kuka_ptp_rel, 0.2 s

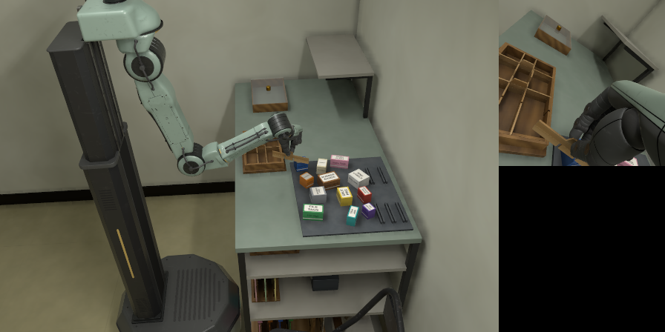R joints 0 8 109 38 -93 -56, 542 141 118, 8 9 -99, 40 91 12, 0, tips 19 48 148, 31 65 149, 8 64 150, -14 51 67. Torso joints 716. Base. Camera 359 -1313 1178, 1 79 -61, 100 -5 -5

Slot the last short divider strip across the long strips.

PTP_REL {A1 -4.27, A2 -1.70, A3 2.27, A4 1.02, A5 -2.56, A6 -2.09}
